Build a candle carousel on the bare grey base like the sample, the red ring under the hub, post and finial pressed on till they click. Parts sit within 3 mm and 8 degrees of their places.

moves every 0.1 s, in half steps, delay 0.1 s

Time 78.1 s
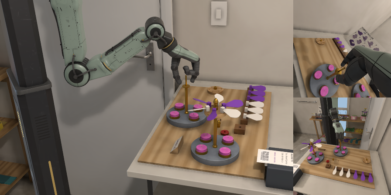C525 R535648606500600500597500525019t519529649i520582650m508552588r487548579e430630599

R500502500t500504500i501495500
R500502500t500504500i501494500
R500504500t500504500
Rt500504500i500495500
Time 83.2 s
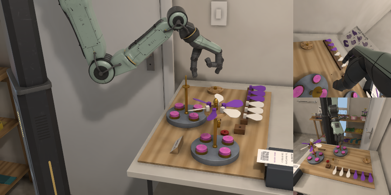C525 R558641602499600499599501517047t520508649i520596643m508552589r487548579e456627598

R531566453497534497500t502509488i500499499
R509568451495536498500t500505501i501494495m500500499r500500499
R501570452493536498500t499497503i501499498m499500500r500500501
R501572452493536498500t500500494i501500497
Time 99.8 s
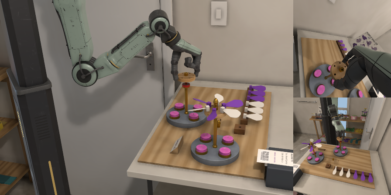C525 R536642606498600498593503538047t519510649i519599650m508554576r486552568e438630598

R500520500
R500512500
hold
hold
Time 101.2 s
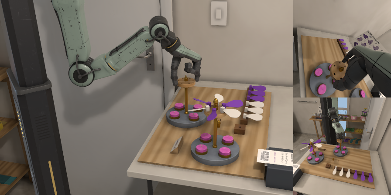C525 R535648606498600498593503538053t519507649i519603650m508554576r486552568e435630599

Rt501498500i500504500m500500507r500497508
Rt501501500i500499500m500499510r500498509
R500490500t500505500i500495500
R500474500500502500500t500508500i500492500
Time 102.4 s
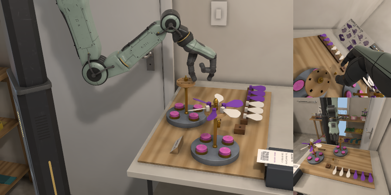C525 R552643594498600500600502501021t519527649i520583650m508552590r487548580e448629597

R557554459499534496500t500503500i500498500
R543566466499534496500t500502499i500496499r500500499
R528578478499536496500t500499500i500499500r500501500
R515588490499536496500t500501500i500499500
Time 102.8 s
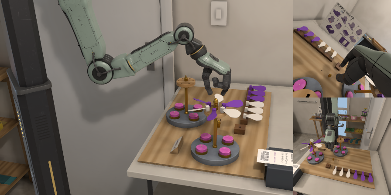C525 R563653586498600501597502477015t519531649i520580650m508552590r487548580e454628597

R505588496499532496500t501505499i501495499m500500499r500500499
R500580500497528497500t500501500i500501500r500499500
R498560501497520499500t500500501i500501500m500501500
R498536501499510498500r500500501
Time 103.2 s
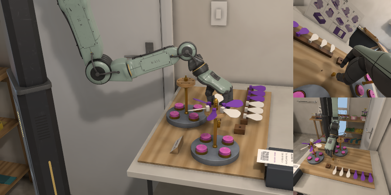C525 R565673584500600500588500452012t520533648i521578650m508552589r487548579e451628598

R498516501
R498506501500502500500
Rt500500499
hold
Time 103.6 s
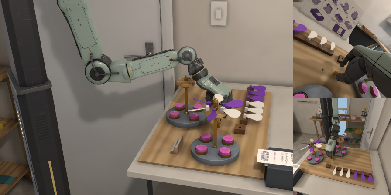C525 R565676584500600500586500449014t520532649i521579650m508553589r487548580e451629598

hold
hold
R500512500
R500526500t500503500i500497500
R500532500t500504500i500496500
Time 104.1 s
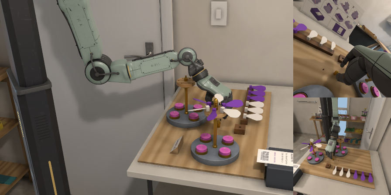C525 R565678584500600500586500450014t520532648i521579650m508553589r487548580e451629598

R500530500i500496500
R500518500t500503500i501496500
Rt500503500i501496500
Ri500496500
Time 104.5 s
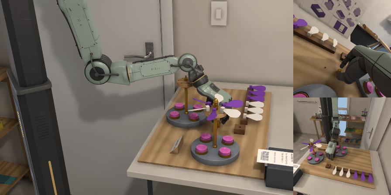C525 R565683584500600500586500450007t520537648i521574650m508553589r487548580e450629598

Rt500503500i500496500
Rt499503500i500496500
Rt500503500i501495500
Rt500504500i501495500
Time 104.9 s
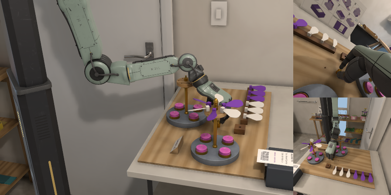C525 R565683584500600500586500450002t519540648i521569650m508553589r487548580e450629598

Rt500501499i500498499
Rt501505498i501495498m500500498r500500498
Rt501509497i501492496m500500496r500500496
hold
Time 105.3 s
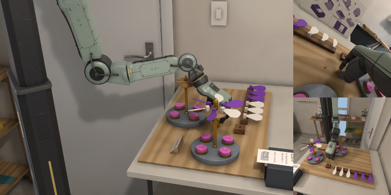C525 R565683584500600500586500450000t520541648i522568650m508553588r487548579e450629598

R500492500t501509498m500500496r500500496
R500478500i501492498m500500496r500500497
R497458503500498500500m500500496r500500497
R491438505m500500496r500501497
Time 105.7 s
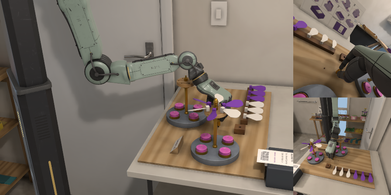C525 R565680584500600500586500450000t520542648i522568650m508553583r487548574e450629598

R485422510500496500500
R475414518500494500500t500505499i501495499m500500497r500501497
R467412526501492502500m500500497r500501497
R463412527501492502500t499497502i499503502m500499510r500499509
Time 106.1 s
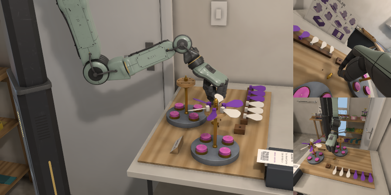C525 R561662587501600500588499453000t520547647i523562649m508553579r486550571e449629599

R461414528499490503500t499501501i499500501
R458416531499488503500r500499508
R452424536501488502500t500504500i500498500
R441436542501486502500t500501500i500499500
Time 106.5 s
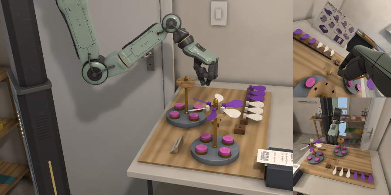C525 R552644594501600499592499460000t519546649i522563650m508552589r487548580e447629599

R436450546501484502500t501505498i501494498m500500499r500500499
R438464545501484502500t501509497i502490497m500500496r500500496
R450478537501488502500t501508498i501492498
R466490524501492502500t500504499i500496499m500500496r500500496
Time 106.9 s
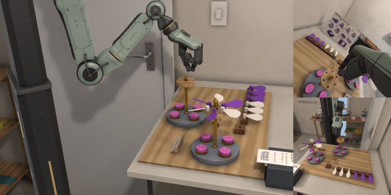C525 R540634602501600499595499469000t519547648i523562650m508552588r487548578e442630600

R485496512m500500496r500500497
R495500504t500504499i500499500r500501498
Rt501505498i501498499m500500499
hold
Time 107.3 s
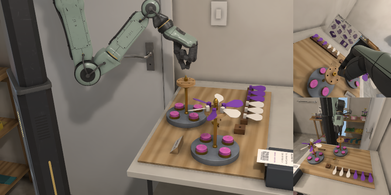C525 R535633606501600500596499473000t519547649i522562650m508552582r487549574e439630600

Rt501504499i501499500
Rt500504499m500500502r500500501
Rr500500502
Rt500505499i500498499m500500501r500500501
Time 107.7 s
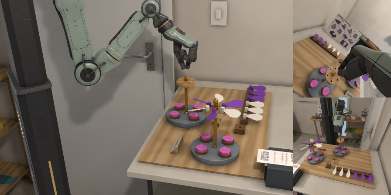C525 R535633606501600500596499473000t519547649i523562650m508552584r487549574e439630600

Rm500500499
R500496500500502500500t500502499i500499499m500500499
R500490500501508502500t500495500i499506501m500500502r500500502
R504484499503518501500t500488500i498513501m500500505r500499504
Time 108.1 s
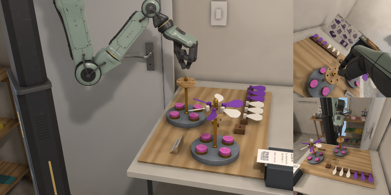C525 R535632606500600500596500471000t519547648i523563650m508552583r487549575e439630600

R509482495502526499500t500486500i498515500m500500506r500499505
R513488490502532499500t500490500
R518502486504536500500t500496500r500500501
R524514484504536500500i499502500
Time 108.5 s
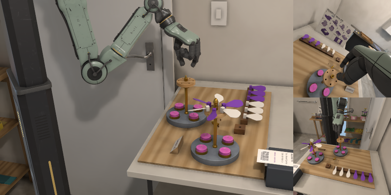C525 R537629605501600502589500455011t519534648i521577651m508552589r487548580e445629601

R529524480502536499500
R531530479502536499500
R531532479502534499500
R531530479504536499500
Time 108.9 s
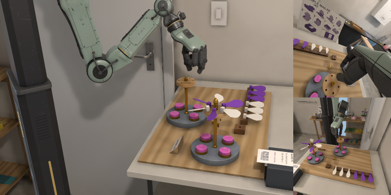C525 R543634601501600504573502432013t519534648i520579650m508552590r487548580e450629602

R531528479503536497500
R531530479501536497500t500501500
R529530480501536497500
R529530480503536497500
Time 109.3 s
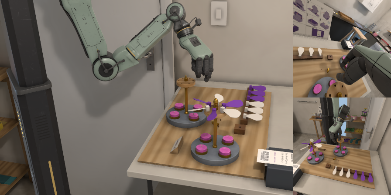C525 R551642596504600506549503413012t519534648i520579650m508552590r487548580e456627603

R531528479503536497500
R531530479501534497500
R529530480501534497500
R527532481501536497500
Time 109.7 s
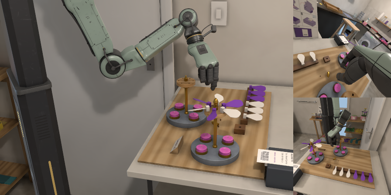C525 R558648591508599506524504403012t519535648i520579650m508552590r487548580e463626604

R522534485501536497500
R515536490501536497500
R510540494500536496500
R505544496500536496500
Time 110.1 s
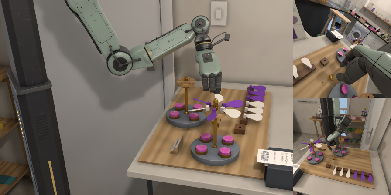C525 R562656588512599505496505400012t519535648i520579650m508552590r487548580e470623604

R502546499500536496500
R500546500501536497500
R498546501501534497500
R501546502500534496500
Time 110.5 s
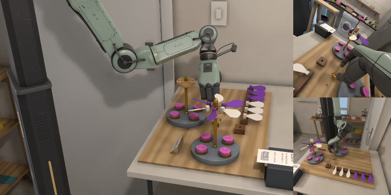C525 R563667588515599501469506405012t519535648i520579650m508552590r487548580e475621605

R501548502500536496500
R498544501500534496500
R498540501501530497500
R500532500501524497500
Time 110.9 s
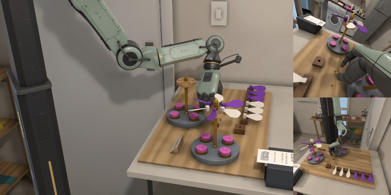C525 R563677588518598497445507417012t519535648i520579650m508552590r487548580e480618606

R500518500499514498500
R498508501500506500500
hold
hold
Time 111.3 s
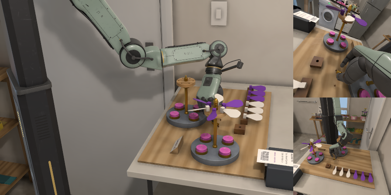C525 R563681588519598495437508422012t519535648i520579650m508552590r487548580e483617606

hold
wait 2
R501504502502504506500
R501510502504508509500
R502514499505512513500
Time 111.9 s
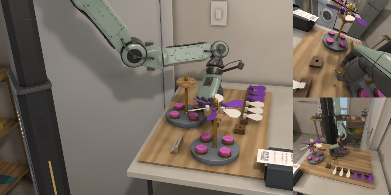C525 R563681588516599496436507424012t519535648i520579650m508552590r487548580e484616606

R500520500506512515500
R500524500504508509500
R500526500
R498516501
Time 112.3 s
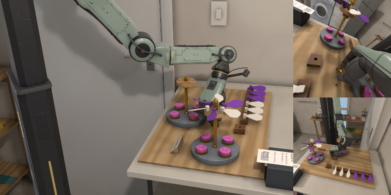C525 R562686588508600498430504429012t519535648i520579650m508552590r487548580e492611605

R498504501500500500500
hold
hold
Rt500501500i500498500
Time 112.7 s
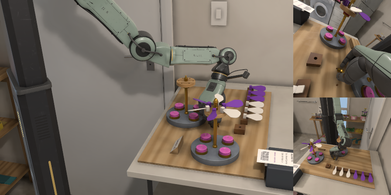C525 R562687588508600497430503429012t519535648i520579650m508552590r487548580e493610606

Rt500504500i500495500
hold
Rt501504500i501494500
Rt500504500i501494500
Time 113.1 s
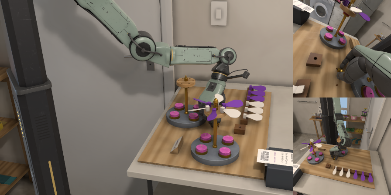C525 R562687588507600497430503429007t519538648i521575651m508552590r487548580e493610606

Ri501494500
Rt500503500i501494499
Rt500504500i501493499
Rt500502500i500496499
